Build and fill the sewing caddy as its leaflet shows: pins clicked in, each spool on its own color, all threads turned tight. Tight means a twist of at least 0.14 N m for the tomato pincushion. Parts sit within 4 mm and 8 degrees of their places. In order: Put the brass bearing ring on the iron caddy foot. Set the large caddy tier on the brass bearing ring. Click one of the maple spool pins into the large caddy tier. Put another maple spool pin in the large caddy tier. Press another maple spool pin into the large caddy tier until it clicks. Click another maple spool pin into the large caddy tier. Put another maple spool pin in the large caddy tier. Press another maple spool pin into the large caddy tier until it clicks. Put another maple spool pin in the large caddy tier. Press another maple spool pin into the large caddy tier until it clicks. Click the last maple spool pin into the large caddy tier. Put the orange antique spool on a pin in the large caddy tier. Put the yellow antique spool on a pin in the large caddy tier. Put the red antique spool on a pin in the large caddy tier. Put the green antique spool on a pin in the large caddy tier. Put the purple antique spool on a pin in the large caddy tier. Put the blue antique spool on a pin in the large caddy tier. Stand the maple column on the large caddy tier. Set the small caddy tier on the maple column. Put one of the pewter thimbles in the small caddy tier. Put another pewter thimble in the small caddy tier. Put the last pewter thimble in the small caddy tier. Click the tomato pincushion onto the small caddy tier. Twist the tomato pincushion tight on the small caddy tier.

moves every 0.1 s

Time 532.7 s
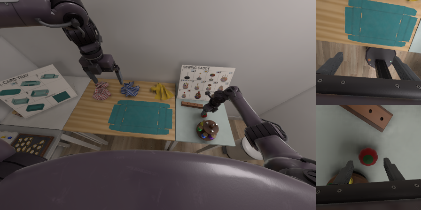C558 R595690346500600500591500541066e595598274 L442592338500600500600500495110e394509281

R499517499
R499522499
R499522499
R499520498500500500460
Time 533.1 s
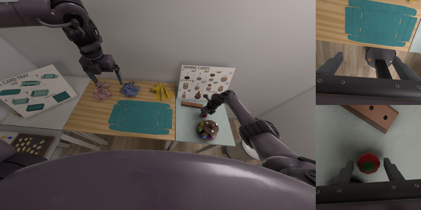C558 R595699346500600500591500541066e591598277 L442592338500600500600500495110e394509281

R500513498500500500460
R499505499500500500460
R499501499
R500499498501500500460
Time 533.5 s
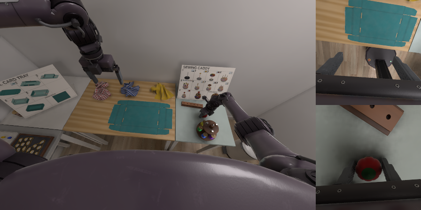C558 R595704346500600500591501541051e588598279 L442592338500600500600500495110e394509281

R500499498501500500460
R500499498500500500490
R499499498500500500490
R499499498500500500490
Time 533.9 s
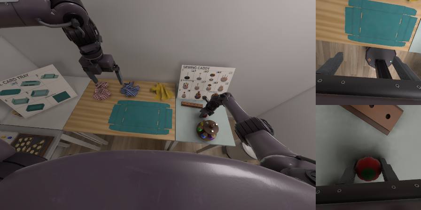C558 R595704346500600500591500541051e588598279 L442592338500600500600500495110e394509281

hold
hold
hold
hold
R499494498
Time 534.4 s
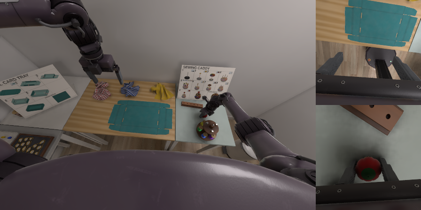C558 R595703346500600500591501541051e588598279 L442592338500600500600500495110e394509281

R499488498
R500476499500496500500
R500463499500491500500
R500457498500487500500
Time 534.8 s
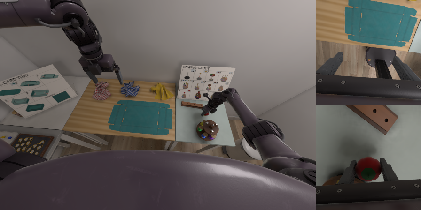C558 R595691346500600500587500549051e594598275 L442592338500600500600500495110e394509281

R500456496500484500500
R499459493500482500500
R498462490500482500500
R498466485500482500500e518486494
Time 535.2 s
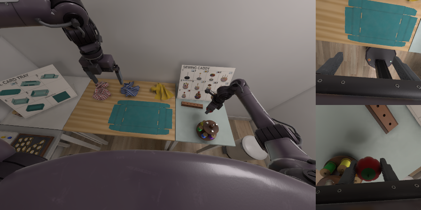C558 R595674343500600501570499571051e601594270 L442592338500600500600500495110e394509281

R498470480500481500500e525477492
R497475474499481500500e527474489
R496480468499482500500e526475485
R495483464499482501500e524476480
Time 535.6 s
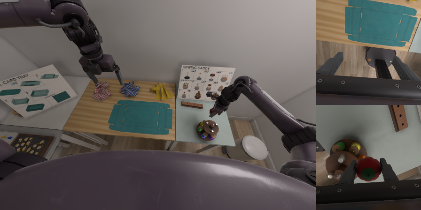C558 R593664331501600500548499588051e614584264 L442592338500600500600500495110e394509281

R495486461500482501500e522475479
R495489459500483500500e521473478
R495493460500486500500e516478479
R496499471499491501500e509487486
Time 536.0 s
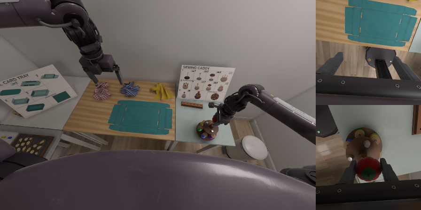C558 R591661315501600500526500597051e623572253 L442592338500600500600500495110e394509282

R497504484499496501500
R498503495
hold
hold
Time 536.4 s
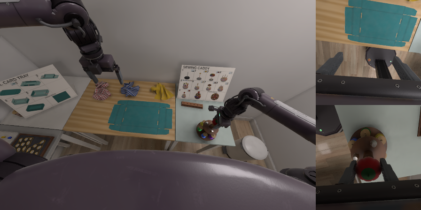C558 R591662312500600500524501597050e624571251 L442592338500600500600500495110e394509282

hold
R500498498501482500500
R500498498501463500500
R499499499500457500500
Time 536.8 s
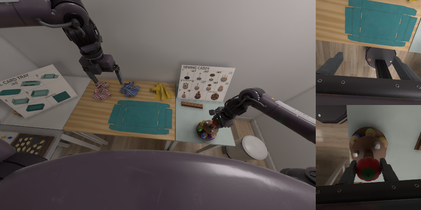C558 R591662312500600500488500599050e624570250 L442592338500600500600500495110e394509282

R499499500500457500500
R499499500500458500500
R499499499500458500500
R499499499501457500500
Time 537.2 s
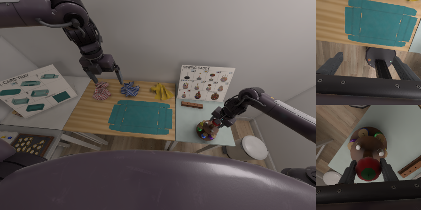C558 R591662312500600500430500571050e624570251 L442592338500600500600500495110e394509282

R500499499501460500500
R500499498500475500500
hold
hold
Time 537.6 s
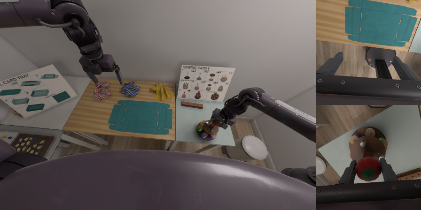C558 R591662312500600500412500547050e624569251 L442592338500600500600500495110e394509282

hold
R499502498501500499500
R499505498502500499500
R499506498
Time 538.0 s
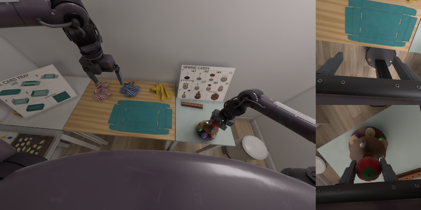C558 R591664312500600501412500547050e625569251 L442592338500600500600500495110e394509282

R499505498
R499505499
R499505499
R499503499
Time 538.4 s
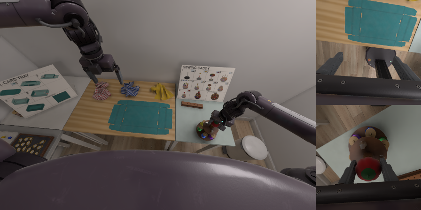C558 R591666312501600501412500547051e624570251 L442592338500600500600500495110e394509282

hold
R499502499
hold
R499502499500503500500
R499502499500522500500
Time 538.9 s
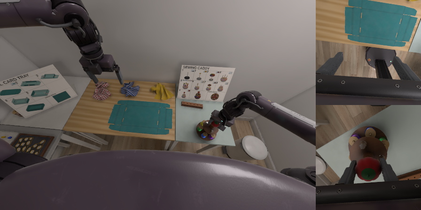C558 R591666312501600501413500549050e624571251 L442592338500600500600500495110e394509282

R499502500501542501500
R499502500501550501500
R499502500501552501500
R499502500501552501500
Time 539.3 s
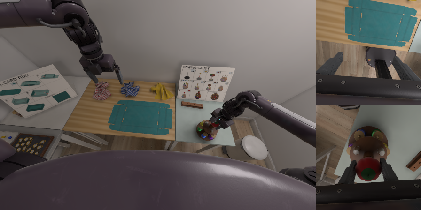C558 R591666312502600501465500594050e624572251 L442592338500600500600500495110e394509282

R499502500502552502500
R499502500502552502500
R499502500502552501500
R500502500502552501500e499501501
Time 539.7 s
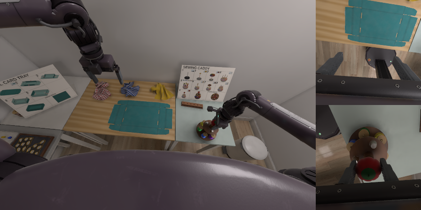C558 R591666313501600500541500591050e623574251 L442592338500600500600500495110e394509282

R500502500502553501500
R500502500502553500500
R500502500502552500500
R500502499502552500500
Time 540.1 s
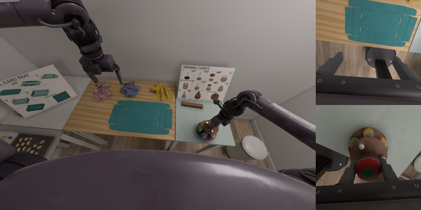C558 R591666313500600501594500535050e623575250 L442592338500600500600500495110e394509282

R501502499501552500500
R500502499500552500500
R500502498500553500500
R500502498501552500500
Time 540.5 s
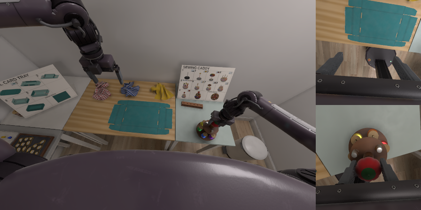C558 R591666313501600501591500458050e623576249 L442592338500600500600500495110e394509282

R500502498501549501510
R500502498500534501508
R499502498500518501500
hold
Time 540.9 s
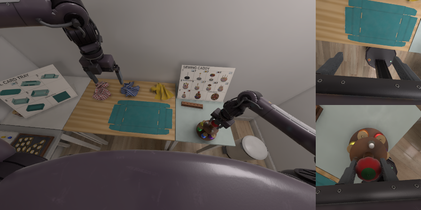C558 R591666313501600501558500418050e622578248 L442592338500600500600500495110e394509282

hold
hold
R500499499
hold
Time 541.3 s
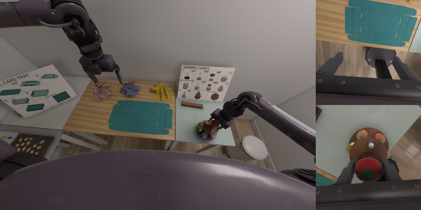C558 R591666312500600501557501418058e622578248 L442592338500600500600500495110e394509282

hold
hold
R500499499500478499500
R500499499500455499500
R499499499500448499500
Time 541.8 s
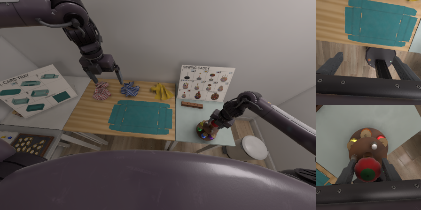C558 R591666312501600501581500441058e622577248 L442592338500600500600500495110e394509282

R499499499500447499500
R499500499500446499500
R499499499500447500500
R499499499499447499500e501495505
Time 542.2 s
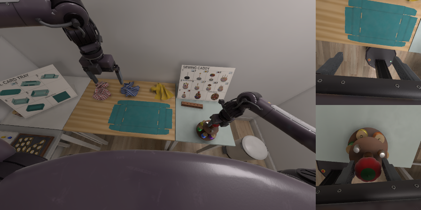C558 R591666312500600502598499518058e623575249 L442592338500600500600500495110e394509282

R500499499500447499500
R500499499500447499500
R499500498499447499500
R499499499500446499500
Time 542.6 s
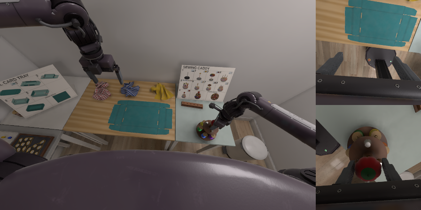C558 R591666312501600501554499584058e624573250 L442592338500600500600500495110e394509282

R499499499500446499500
R499499499500447499500
R499499499500447499500
R500499499500447499500
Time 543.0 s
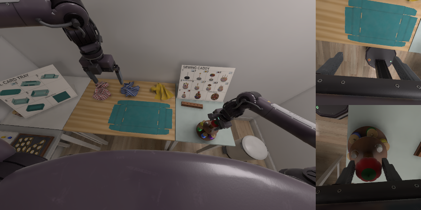C558 R591666312501600502475499597058e624572250 L442592338500600500600500495110e394509282

R500500499499447499500
R500500499500447499500
R499499499500447499500
R499499499500447499500
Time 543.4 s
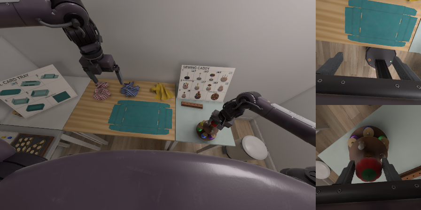C558 R591667312501600501412500548058e624571251 L442592338500600500600500495110e394509282

R499499499500446499500
R500499498499447499500
R500499499499447499500
R499499500500447500500
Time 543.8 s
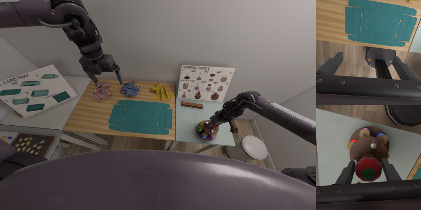C558 R591666312501600501405501469058e624570252 L442592338500600500600500495110e394509282

R499499499500447500500
R499499499500447499500e500496505
R499500499500446499500
R500499499500446499500
